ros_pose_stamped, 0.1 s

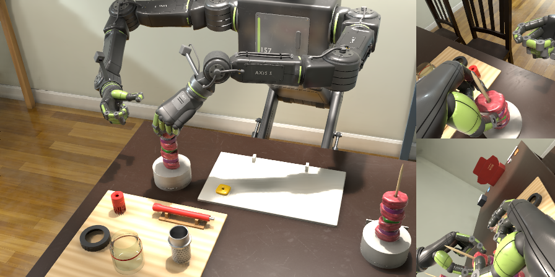R 511 -285 211, 18 98 13, 98 -17 -6, 34, tips 16 13 109, 15 81 110, 7 43 74, -10 40 66, -21 39 60. L 528 -179 174, -20 -31 -93, -86 51 1, 19, tips 15 -24 124, 15 -70 125, 6 -45 63, -10 -43 56, -22 -42 51. Base. Camera 1466 360 917, -74 -34 -59, -38 92 -5
right_pose: {position: {x: 0.5112, y: -0.2853, z: 0.2109}, orientation: {x: -0.519, y: -0.407, z: -0.563, w: 0.498}}
right_gripper: {position: 0.0338}
right_thumb: {thumb_x: 0.0157, thumb_y: 0.0133, thumb_z: 0.1090}
right_index: {index_x: 0.0154, index_y: 0.0806, index_z: 0.1103}
right_middle: {middle_x: 0.0067, middle_y: 0.0435, middle_z: 0.0743}
right_ring: {ring_x: -0.0095, ring_y: 0.0401, ring_z: 0.0657}
right_little: {little_x: -0.0215, little_y: 0.0387, little_z: 0.0596}
left_pose: {position: {x: 0.5277, y: -0.1787, z: 0.1740}, orientation: {x: 0.487, y: -0.853, z: 0.088, w: 0.166}}
left_gripper: {position: 0.0192}
left_thumb: {thumb_x: 0.0151, thumb_y: -0.0235, thumb_z: 0.1237}
left_index: {index_x: 0.0148, index_y: -0.0705, index_z: 0.1248}
left_middle: {middle_x: 0.0060, middle_y: -0.0449, middle_z: 0.0630}
left_ring: {ring_x: -0.0102, ring_y: -0.0434, ring_z: 0.0557}
left_little: {little_x: -0.0221, little_y: -0.0423, little_z: 0.0509}
base: {forward: 0.0000, left: 0.0000, turn_left: 0.000}

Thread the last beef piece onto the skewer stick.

right_pose: {position: {x: 0.5110, y: -0.2854, z: 0.2114}, orientation: {x: -0.519, y: -0.407, z: -0.563, w: 0.498}}
right_gripper: {position: 0.0337}
right_thumb: {thumb_x: 0.0157, thumb_y: 0.0138, thumb_z: 0.1096}
right_index: {index_x: 0.0159, index_y: 0.0803, index_z: 0.1103}
right_middle: {middle_x: 0.0067, middle_y: 0.0435, middle_z: 0.0736}
right_ring: {ring_x: -0.0097, ring_y: 0.0403, ring_z: 0.0651}
right_little: {little_x: -0.0211, little_y: 0.0388, little_z: 0.0590}
left_pose: {position: {x: 0.5281, y: -0.1786, z: 0.1653}, orientation: {x: 0.487, y: -0.853, z: 0.089, w: 0.165}}
left_gripper: {position: 0.0039}
left_thumb: {thumb_x: 0.0161, thumb_y: -0.0358, thumb_z: 0.1209}
left_index: {index_x: 0.0165, index_y: -0.0573, index_z: 0.1219}
left_middle: {middle_x: 0.0060, middle_y: -0.0450, middle_z: 0.0630}
left_ring: {ring_x: -0.0103, ring_y: -0.0437, ring_z: 0.0554}
left_little: {little_x: -0.0217, little_y: -0.0423, little_z: 0.0511}
base: {forward: -0.0001, left: 0.0001, turn_left: 0.000}
